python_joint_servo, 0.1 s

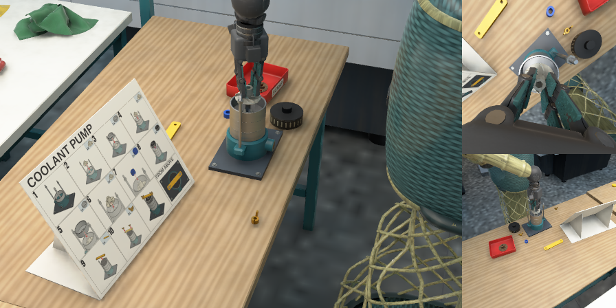R joints 130 30 50 129 -71 -58 -41, 543 -63 204, 0 0 -100, -86 -51 0, 20. Torso joints 657. Camera 122 1357 1131, 25 -75 -61, -95 -31 0
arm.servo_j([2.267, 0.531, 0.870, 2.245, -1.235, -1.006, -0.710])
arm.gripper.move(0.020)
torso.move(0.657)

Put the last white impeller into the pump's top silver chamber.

arm.servo_j([2.252, 0.519, 0.854, 2.247, -1.261, -0.985, -0.700])
arm.gripper.move(0.000)
